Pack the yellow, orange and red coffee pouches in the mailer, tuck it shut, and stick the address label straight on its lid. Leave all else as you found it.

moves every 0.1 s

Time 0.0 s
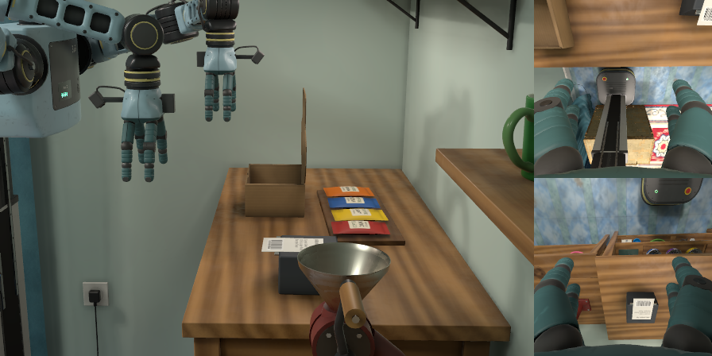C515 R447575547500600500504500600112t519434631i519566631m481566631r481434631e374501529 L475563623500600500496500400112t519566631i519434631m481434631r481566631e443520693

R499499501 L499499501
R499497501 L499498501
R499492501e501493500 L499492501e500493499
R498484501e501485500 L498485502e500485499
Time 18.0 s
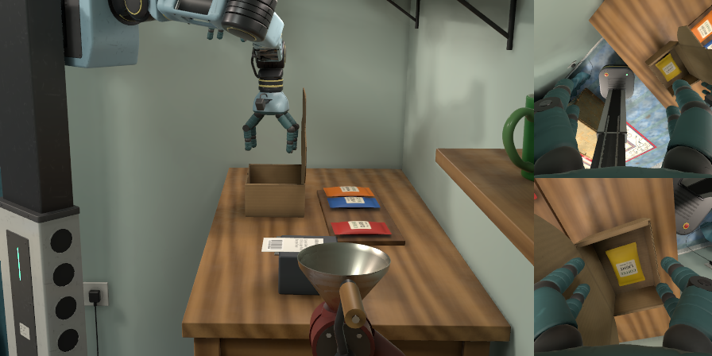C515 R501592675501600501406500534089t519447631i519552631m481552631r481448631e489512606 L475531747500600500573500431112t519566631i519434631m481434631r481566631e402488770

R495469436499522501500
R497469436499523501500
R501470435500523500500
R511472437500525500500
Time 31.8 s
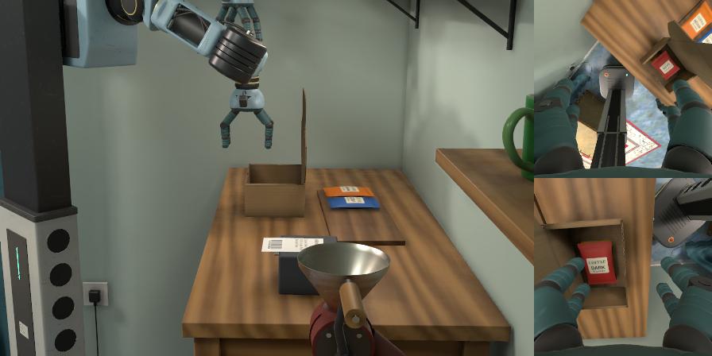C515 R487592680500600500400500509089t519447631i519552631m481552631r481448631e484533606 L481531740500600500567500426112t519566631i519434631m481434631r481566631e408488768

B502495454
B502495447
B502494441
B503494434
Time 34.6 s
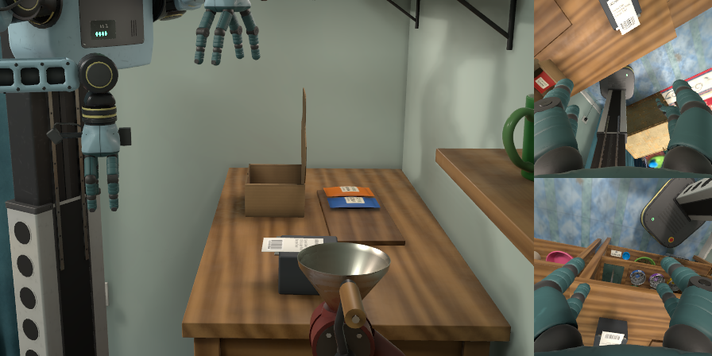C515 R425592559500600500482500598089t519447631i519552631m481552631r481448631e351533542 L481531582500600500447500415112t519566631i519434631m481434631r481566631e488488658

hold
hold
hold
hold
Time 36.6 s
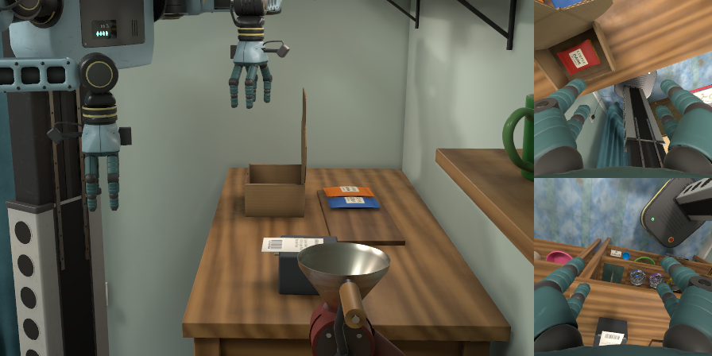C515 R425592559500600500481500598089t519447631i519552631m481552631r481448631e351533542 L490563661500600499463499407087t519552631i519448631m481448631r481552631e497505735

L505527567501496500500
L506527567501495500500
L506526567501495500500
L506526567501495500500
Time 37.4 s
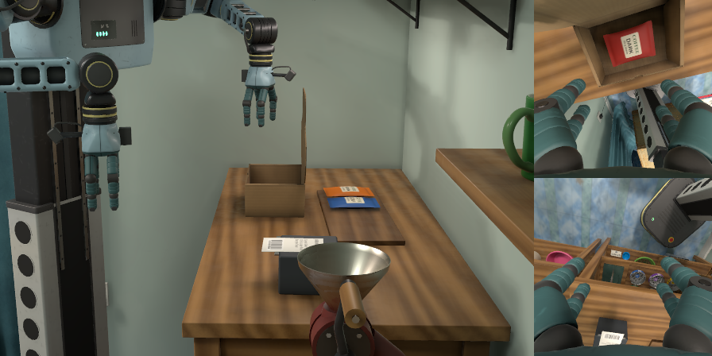C515 R425592559500600500481500598089t519447631i519552631m481552631r481448631e351533542 L495582705499600499472499404087t519552631i519448631m481448631r481552631e458506766

L505526566501496499500
L505526566501496499500e460493507
L506526566501496500500e469496504
L506526566501496500500e477496502
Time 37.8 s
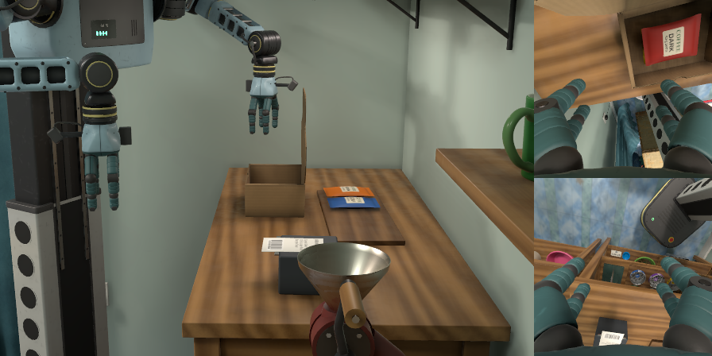C515 R425592559500600500481500598089t519447631i519552631m481552631r481448631e351533543 L498590726500600499477499403087t519552631i519448631m481448631r481552631e444503769

L506526566501496500500e484497501
L507526565501495499500e488498501
L511526564500495499500e498504500
L518525561500495499500e508507500
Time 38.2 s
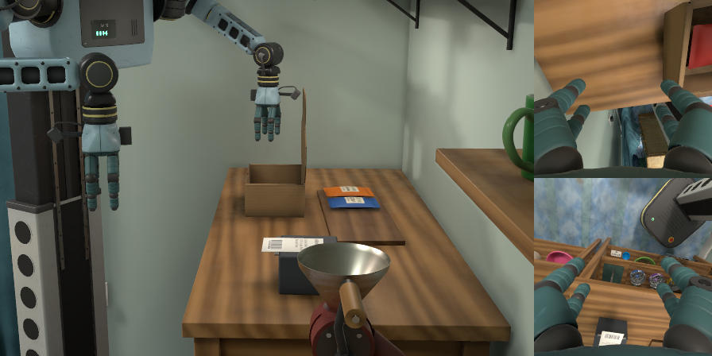C515 R425592560500600500481500598089t519447631i519552631m481552631r481448631e351533543 L501600748500600499482499402087t519552631i519448631m481448631r481552631e440503770

L533522551501495500500e526511499
L548517538501495500500e542514494
L561512521501495500500e554514490
L569507508501496499500
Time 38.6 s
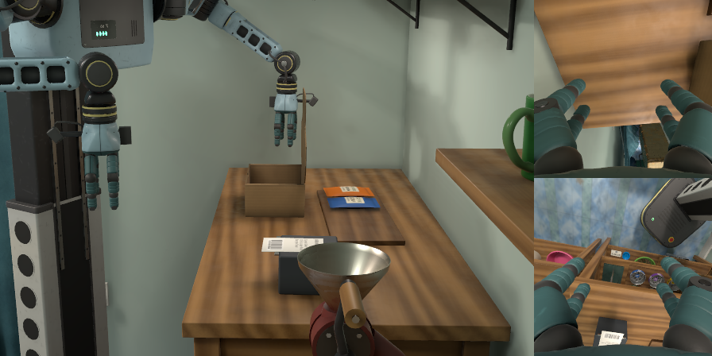C515 R425592560500600500481500598089t519447631i519552631m481552631r481448631e351533542 L516606761499600499488499401087t519552631i519448631m481448631r481552631e451507768

L571505499501496499500
L571503493501496499500
L567503481501495499500
L559504466501495499500
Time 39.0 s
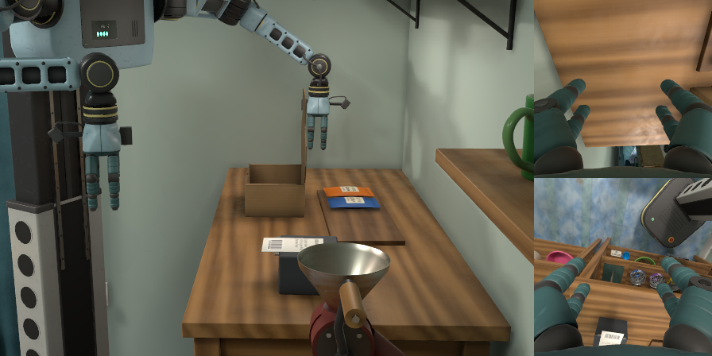C515 R425592560500600500481500598089t519447631i519552631m481552631r481448631e351533542 L539607758499600500493500400087t519552631i519448631m481448631r481552631e473510759

L545506449501495499500
L530507437500495499500
L519508431500495499500
L512508429500496499500
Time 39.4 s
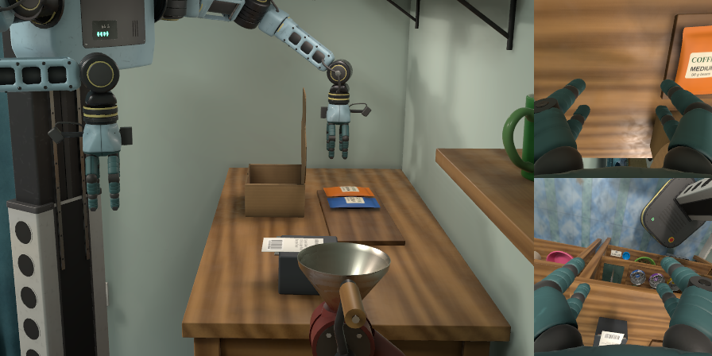C515 R425592560500600500481500598089t519447631i519552631m481552631r481448631e351533542 L550610739499600500498500400087t519552631i519448631m481448631r481552631e486511749

L510508429500496499500
L509508429500496499500
L509508429500496499500
L508507433499496500500
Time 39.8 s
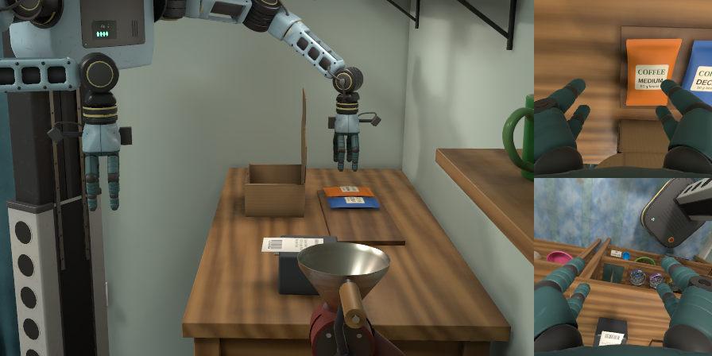C515 R425592560500600500481500598089t519447631i519552631m481552631r481448631e351533542 L553613715500600501503501400087t519552631i519448631m481448631r481552631e494513739

L505505452
L502502474
hold
hold
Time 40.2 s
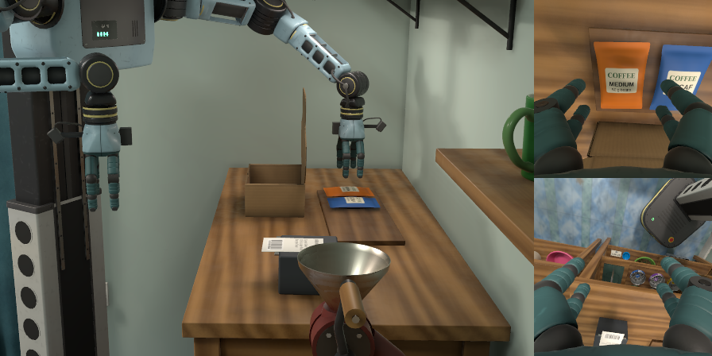C515 R425592559500600500481500598089t519447631i519552631m481552631r481448631e351533542 L554614706500600500505500400087t519552631i519448631m481448631r481552631e497514732

hold
hold
L499499500
L499501500
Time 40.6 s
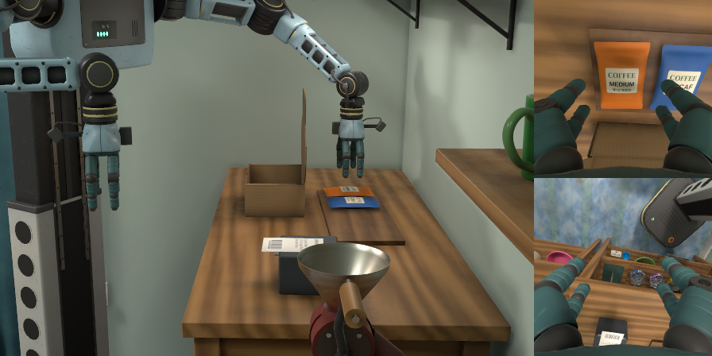C515 R425592560500600500481500598089t519447631i519552631m481552631r481448631e351533542 L554614706500600500505500400087t519552631i519448631m481448631r481552631e497514732

L499509501
L499519503
L499529503
L499534502e504519480
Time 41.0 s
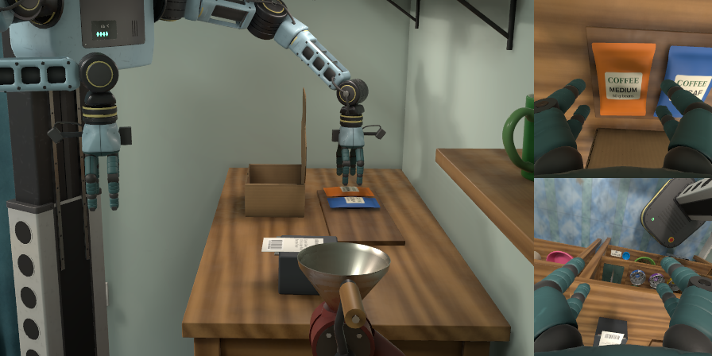C515 R425592560500600500481500598089t519447631i519552631m481552631r481448631e351533542 L554621706499600500505500400087t519552631i519448631m481448631r481552631e498517730

L498531500
L498524500
L498516500
L499509500
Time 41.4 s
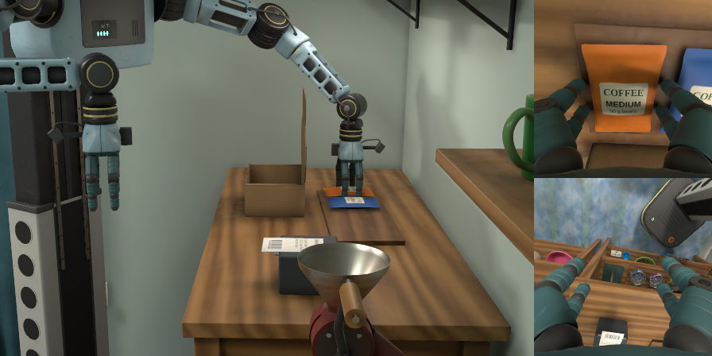C515 R425592559500600500481500598089t519447631i519552631m481552631r481448631e351533542 L554629706499600500505500400087t519552631i519448631m481448631r481552631e499523725

L499504500
hold
hold
Lt500494500i500506500m500506500r500494500
Lt500488500i500512500m500512500r500488500
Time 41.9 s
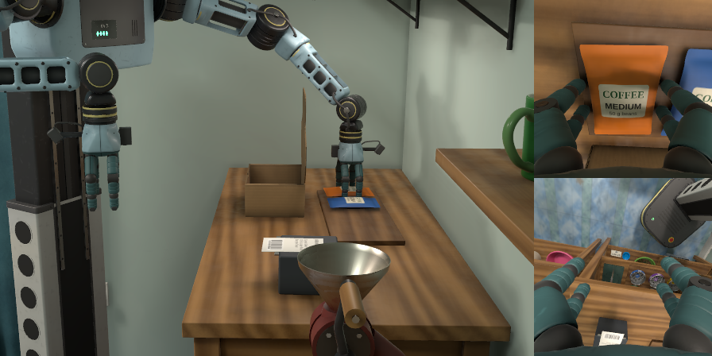C515 R425592559500600500481500598089t519447631i519552631m481552631r481448631e351533542 L554630706500600500505500400087t519551631i519449631m481449631r481551631e499524724

L499500501
Lt500499500i500502500m500502500r500499500
Lt500497501i500507501m500508501r500494501
Lt500494501i500513501m500513501r500489501
L499498500t500492501i500514501m500515501r500486501
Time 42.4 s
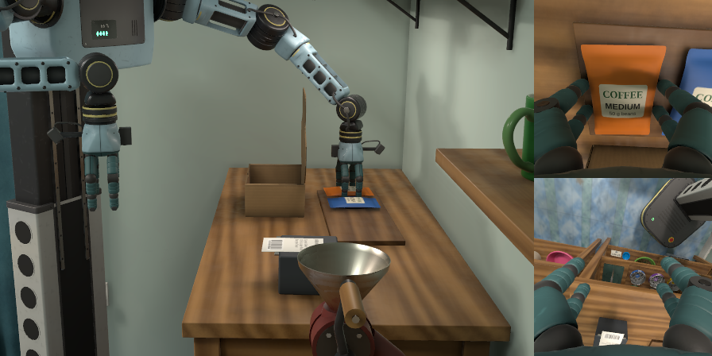C515 R425592559500600500481500598089t519447631i519552631m481552631r481448631e351533543 L554630706500600500505500400078t519547631i519453631m481453631r481547631e499524724

L499484500m500514500r500487500
L498469503500499500500
L496459518500495500500t500493500i500511500m500511500
L493460535500491500500
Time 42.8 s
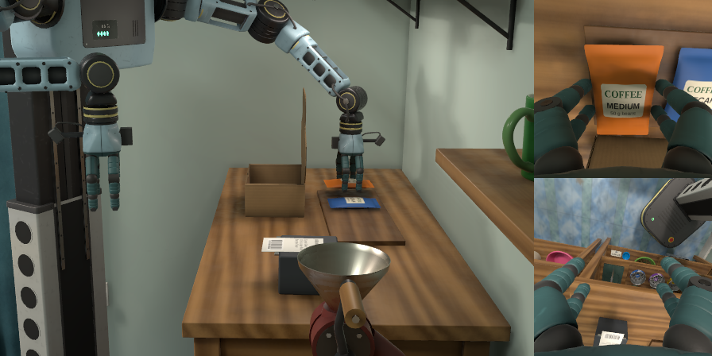C515 R425592559500600500481500598089t519447631i519552631m481552631r481448631e351533542 L554622708500600500506500400072t519545632i519456632m481456631r481545631e498518729

L490469552500486500500r500489500
L489477563500483500500
L489483569500482500500
L489485571500481500500
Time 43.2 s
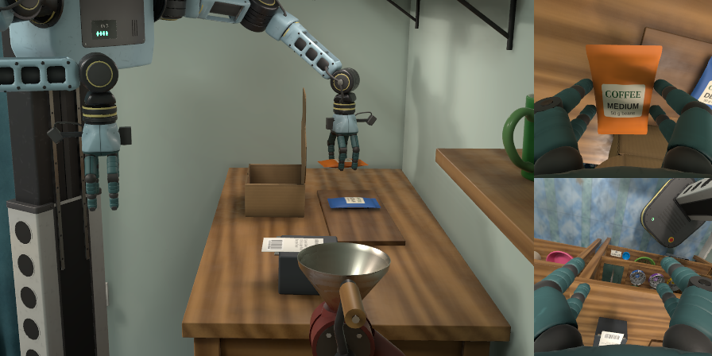C515 R425592560500600500481500598089t519447631i519552631m481552631r481448631e351533542 L551613727500600500523500403070t519543632i519457632m481457632r481543632e491513743

L487486571500481500500
L483486569501480500500
L471486562501478500500
L457487553501477501500
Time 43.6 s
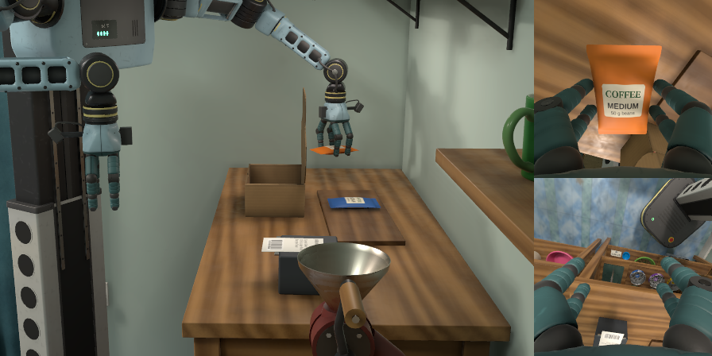C515 R425592560500600500481500598089t519447631i519552631m481552631r481448631e351533543 L547609750501600500545500411069t519543632i519458632m481458632r481543632e482511752

L443489536500478501500
L433492520500479500500
L428493508500480500500
L427494500500480500500e439485523
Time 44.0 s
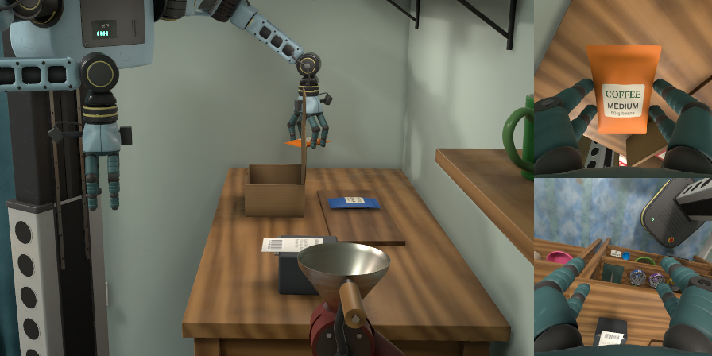C515 R425592560500600500481500598089t519447631i519552631m481552631r481448631e351533543 L527606760501600500566500425069t519543632i519458632m481458632r481542632e464507764

L431494488500479501500e445486516
L438495475500477501500e454486510
L454495457499477501500e472490505
L470496442499478501500e493494501
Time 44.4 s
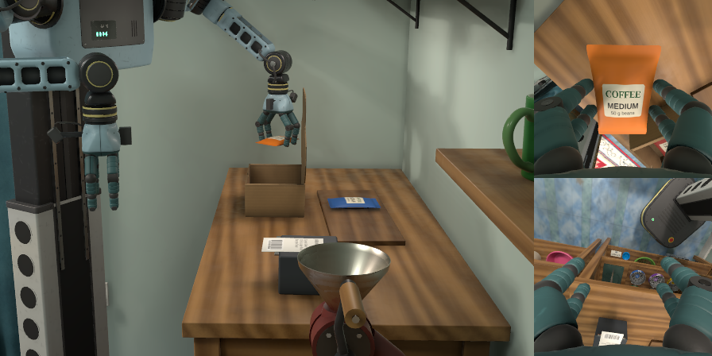C515 R425592560500600500481500598089t519447631i519552631m481552631r481448631e351533542 L506605754501600501583500444068t519543632i519458632m481458632r481542632e447502769

L486496431499479501500e512502498
L495497426499480501500e524508496
L500497426500480500500
L501497426500481500500
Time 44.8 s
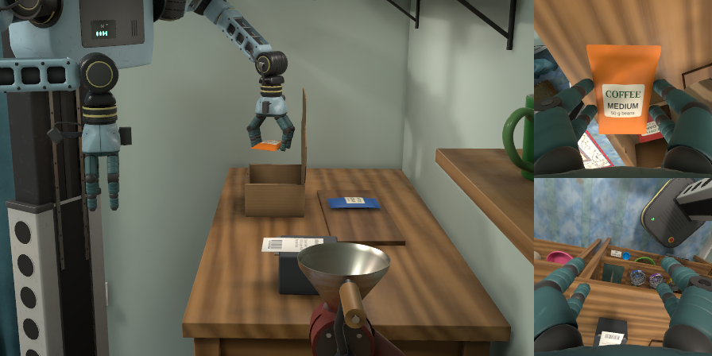C515 R425592560500600500481500598089t519447631i519552631m481552631r481448631e351533543 L502604731500600500594500465068t519543632i519458632m481458632r481542632e453503768

L501497426500481500500
L501497426499481500500
L501496427499481500500
L500496431499481500500
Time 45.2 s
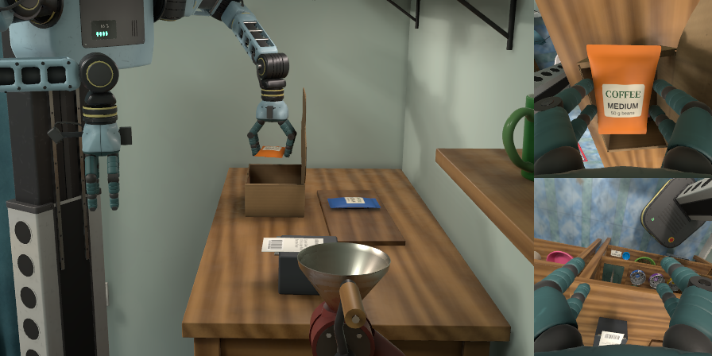C515 R425592560500600500481500598089t519447631i519552631m481552631r481448631e351533542 L503603706500600501599500486068t519543632i519458632m481458632r481542632e469508762

L500497450499487500500
hold
L498499492
L498499500499499500500
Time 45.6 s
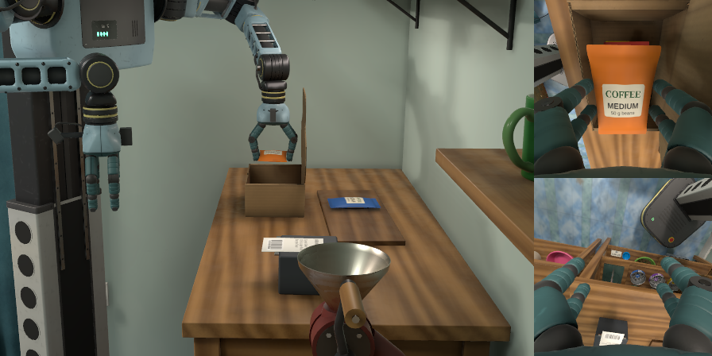C515 R425592559500600500481500598089t519447631i519552631m481552631r481448631e351533542 L503602693500600500600500497068t519543632i519458632m481458632r481542632e478510756

hold
hold
Rt500512500i500487500m500487500r500511500 L505514503
L509529505
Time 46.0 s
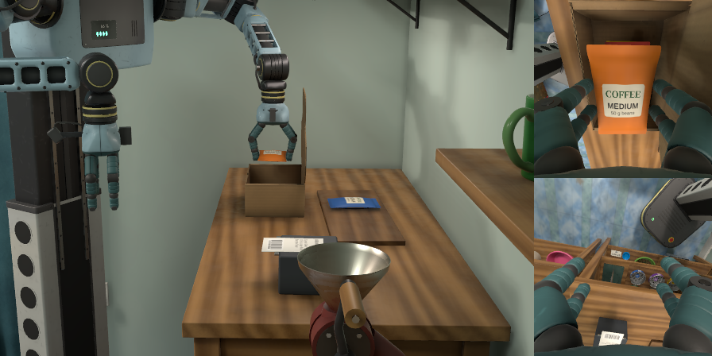C515 R425592560500600500481500598085t519449631i519551631m481551631r481449632e351533542 L503603694500600500600500498068t519543632i519458632m481458632r481542632e479510756

Rt500512500i500488500m500487500r500510500 L508544505
Rt500511500i500488500m500488500r500510500 L504547503e521512480
Rt500512500i500488500m500488500r500511500 L501541501500499499500e519510481
Rt500510500i500490500m500490500r500511500 L499531501
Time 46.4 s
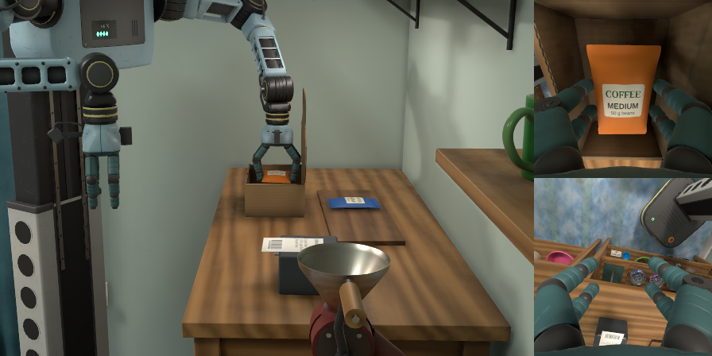C515 R425592559500600500481500598054t519465631i519535631m481535631r481462632e351533542 L506618695499600500600501498068t519543632i519458632m481458632r481542632e485513750

Rt500505500i500495500m500495500r500510500 L499518501
Rt500503500i500497500m500497500r500505499 L498508501
Rt500503499i500496499m500496499r500504499
Rt500507498i500490498m500490498r500508498
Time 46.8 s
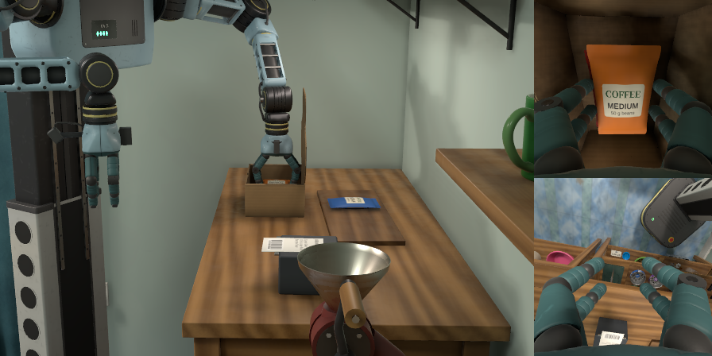C515 R425592559500600500481500598042t519471631i519529631m481529631r481471631e351533543 L506622695500600500600500498068t519543632i519458632m481458632r481542632e487515747

Rt500501500i500499500m500499500r500501500
Rt500498501
hold
hold
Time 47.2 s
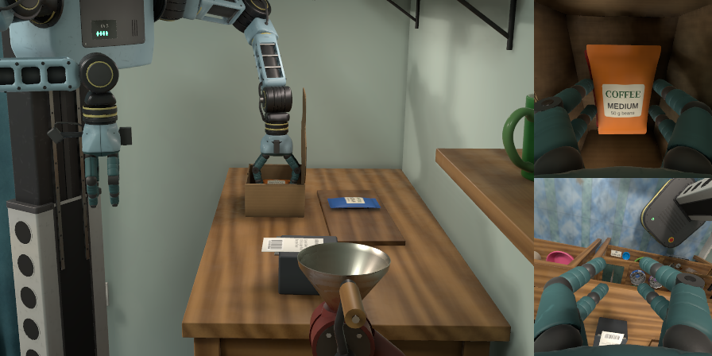C515 R425592559500600500481500598040t519472631i519528631m481527631r481472631e351533543 L506622695500600500600500498068t519543632i519458632m481458632r481542632e487515747

R499500499
L499498501
hold
hold
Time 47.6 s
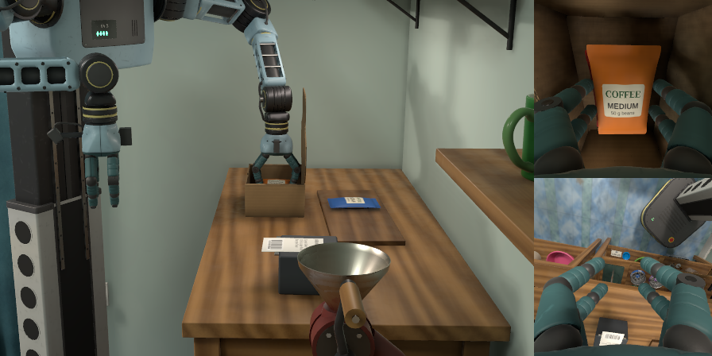C515 R425592559500600500481500598041t519471631i519528631m481528631r481472631e351533542 L506622695500600500600500499068t519543632i519458632m481458632r481542632e487515748

L499499500
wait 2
Lt500498500i500504500m500504500r500496500
Lt501500500i500501500m500501500r500501500
Lt500502500i500498500m500498500r500502500
Lt500504500i500496500m500495500r500504500
Lt500506500i500493500m500493500r500506500
Lt500506500i500492500m500493500r500506500
